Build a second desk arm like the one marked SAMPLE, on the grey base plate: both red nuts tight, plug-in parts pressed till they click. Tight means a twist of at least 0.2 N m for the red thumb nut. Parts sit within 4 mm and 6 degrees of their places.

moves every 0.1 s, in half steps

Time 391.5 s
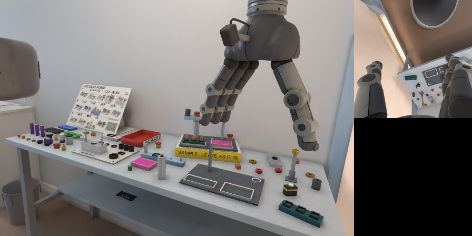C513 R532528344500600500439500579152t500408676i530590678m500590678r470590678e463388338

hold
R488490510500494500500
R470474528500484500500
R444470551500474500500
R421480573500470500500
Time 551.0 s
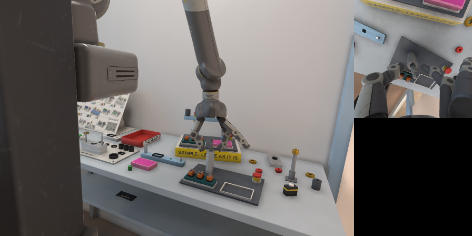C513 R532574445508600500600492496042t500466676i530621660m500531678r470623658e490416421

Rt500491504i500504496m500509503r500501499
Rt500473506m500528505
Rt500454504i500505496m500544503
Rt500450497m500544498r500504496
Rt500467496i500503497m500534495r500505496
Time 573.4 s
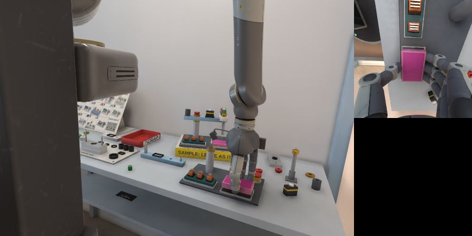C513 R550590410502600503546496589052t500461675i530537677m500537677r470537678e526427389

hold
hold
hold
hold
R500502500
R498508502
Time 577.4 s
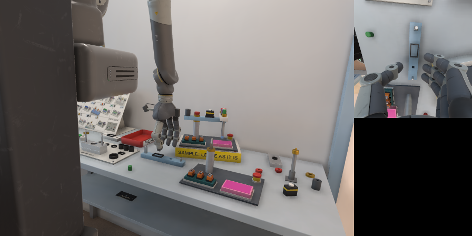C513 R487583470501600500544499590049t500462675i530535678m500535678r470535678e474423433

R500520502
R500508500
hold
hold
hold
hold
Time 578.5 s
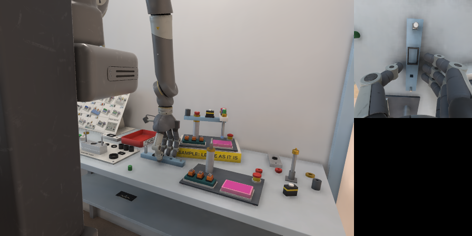C513 R487595471500600501543499590049t500462675i530534678m500534678r470534678e476433438

R500518500t500504500i500496500m500496500r500496500
R500508500t500502500i500499500m500499500r500499500
Rt500509498i500496499m500496499r500495499
Rt500517495i500492498m500492498r500491498
Rt500522494i500490498m500490498r500489498
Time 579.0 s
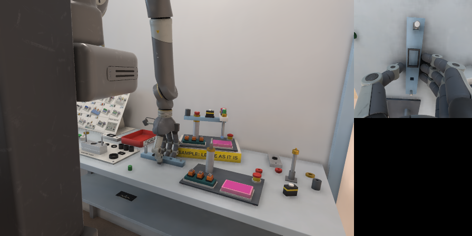C513 R487597471500600501543499590036t500469674i530528677m500528677r470529677e476435439

Rt500519495i500491498m500491498r500490498
R499498496i500492498m500491498r500490498
R500486498t500514496i500490498m500490498r500489498
R500464500t500515496
R500440500t500516495m500490498
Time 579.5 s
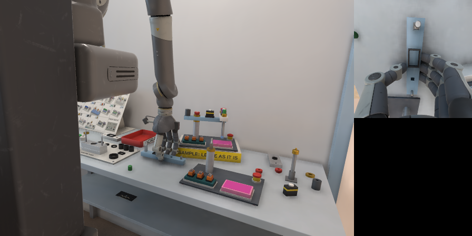C513 R487593471501600501543498590029t500474674i530525677m500526677r470526677e475431438

R500444498
R500472500
hold
hold
hold
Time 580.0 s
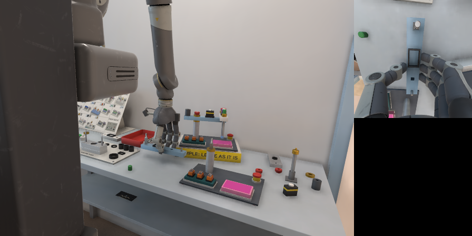C513 R487586471501600501543498590028t500474674i530525677m500526677r470526677e474425435

R506482497500516500500
R513468494500534500500
R520462488500552500500
R529462483500568500500
R537462479498574500500
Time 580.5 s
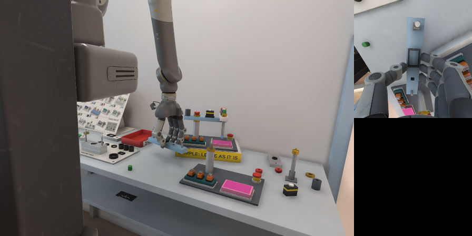C513 R491580469501600501569498572028t500474674i530525677m500526677r470526677e472419431

R543462478500574500500
R544462476500574500500
R548462471500574500500
R550462473500574500500
R550462473498574500500
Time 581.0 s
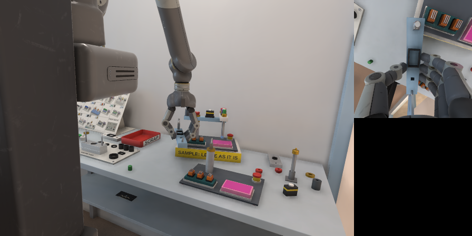C513 R505568461501600500600499500028t500474674i530525677m500526677r470526677e470412427

R550462471498574498500
R550462471500574498500
R550462471500574500500
R552464471500574500500
R552466473498572498500
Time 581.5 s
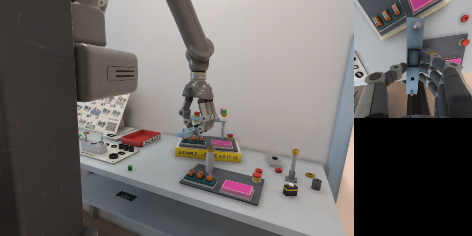C513 R519558453501600499574499432028t500474674i530525677m500526677r470526677e468409424

R550468473498572498500
R548472473500574500500
R548476473500574500500
R546480476500574498500
R541488479500574498500
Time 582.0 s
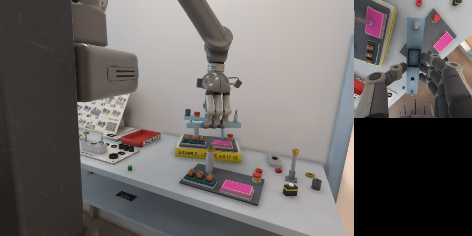C513 R533550446500600498509498400028t500474674i530525677m500526677r470526677e466410426

R535500480498574500500
R531514482498570500500
R522530488500550498500
R511542492500528498500
R503534495500512498500
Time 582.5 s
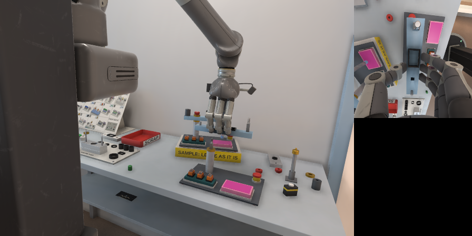C513 R540556441499600498456498410028t500474674i530525677m500526677r470526677e468420433

R500518500
R500506500
R500502500
hold
hold
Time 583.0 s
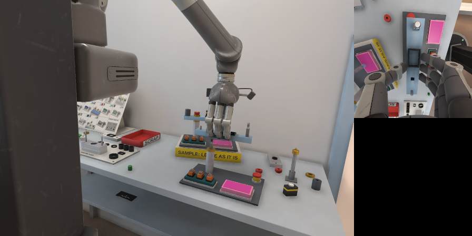C513 R540559442500600498455498411028t500474674i530525677m500526677r470526677e469422434

hold
hold
R500504498
R499508496502500502500
R500510498
R500510500
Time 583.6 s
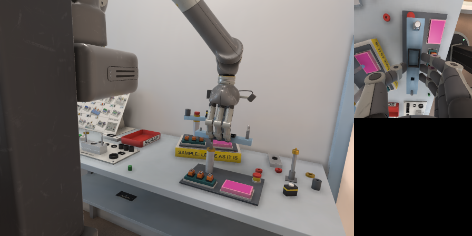C513 R540561441499600499455499411028t500474674i530525677m500526677r470526677e470422434

R500510500
R500510500
R500510500
R500510500
R500508500
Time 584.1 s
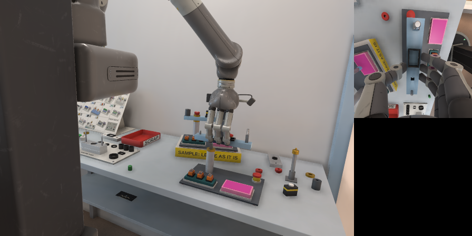C513 R540564441499600499455498411028t500474674i530525677m500526677r470526677e471424435

R500508498
R500510498
R500510500
R500510500
R498510500
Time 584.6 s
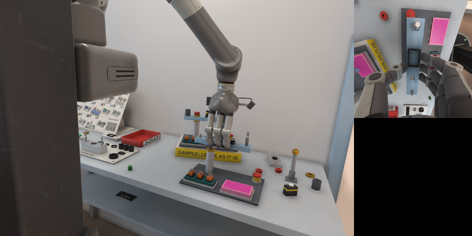C513 R540567441499600499455498411028t500474674i530525677m500526677r470526677e472426436

R498510500
R498510500
R498510500
R498510500
R498510500
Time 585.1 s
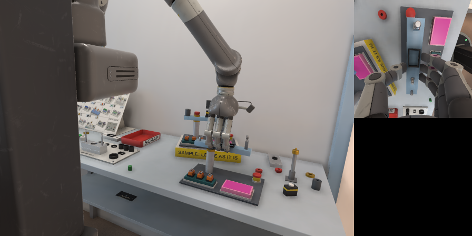C513 R540570441499600499455498411028t500474674i530525677m500526677r470526677e473428436

R498510500
R498510500
R500506500
R498504500
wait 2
Rt500511497i500494499m500494499r500495499
R498502500t500502500i500499500m500499500r500499500
Rt500499500i500501500m500501500r500501500
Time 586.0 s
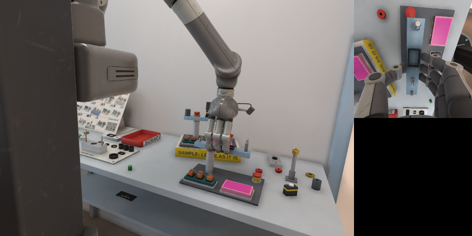C513 R540571441499600499455499411030t500473675i530526678m500526678r470526678e474429437

R498500500t500498500i500502500m500502500r500502500
R498492500t500497500i500503500m500504500r500504500
R500478500t500495500i500505500m500505500r500505500
R502454498t500494500m500505500r500505500
R505434495500502500500i500504500
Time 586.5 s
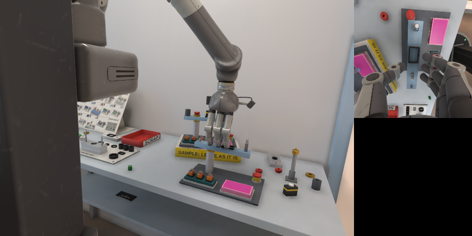C513 R540564441499600499455499411041t500467675i530532678m500532678r470532678e472426435

R517414479500508500500t500497500
R535406457498516500500t500498501
R555426433498522502500
R571452416498522502500
R579472409500522500500
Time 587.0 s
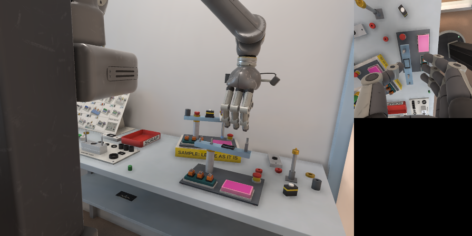C513 R554545425499600499440498420045t500464676i530533678m500533678r470533678e475415428

R581484405500524500500
R580494403498524500500
R581500405500522500500
R579506405500524500500
R575510408500524500500
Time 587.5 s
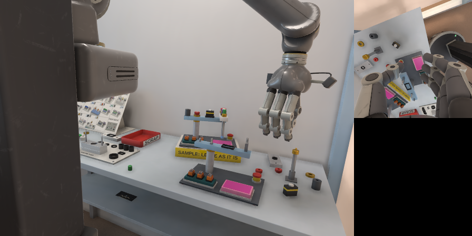C513 R576544398498600499423498436045t500464676i530533678m500533678r470533678e495420420

R557522431500520498500
R535530457500516498500
R515520481
R503506495500502498500
hold
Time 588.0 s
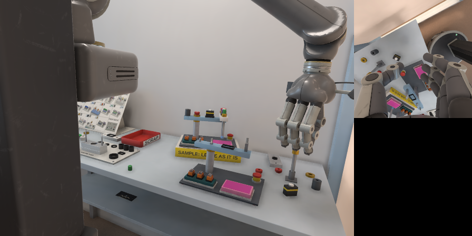C513 R583549389498600499418498443045t500464676i530533678m500533678r470533678e506426417

hold
R500500502i500501500m500501500r500501501
Rt500492503i500514503m500509503r500515503
Rt500473506i500542503m500527505r500543503
Rt500454503i500565494m500542503r500565494
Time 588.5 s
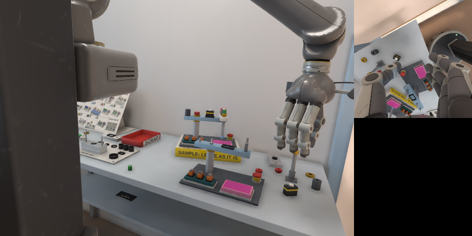C513 R583549389498600499418498443076t500450680i530559682m500550682r470560682e505426417

Rt500453498i500572479m500542498r500572479
Rt500465494i500551477m500532495r500551477
Rt500482495i500524486m500518496
Rt500491497i500511491m500509498r500511491
hold
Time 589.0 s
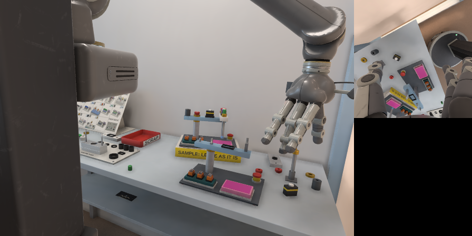C513 R583549389498600499418498443152t500410677i530621660m500590678r470622659e505426417

B501500500
Ri500502498 B508500500
B520500500
B534500501
B546500501
